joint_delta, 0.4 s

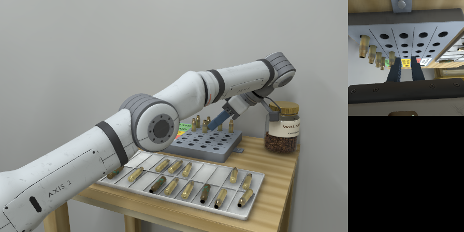R joints -8 62 23 41 114 67, 697 220 69, -42 55 -72, -77 -64 -4, 19. Torso joints 404. Camera 208 -501 355, 43 86 -29, 89 -45 0

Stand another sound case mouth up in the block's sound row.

R490401646376458360500
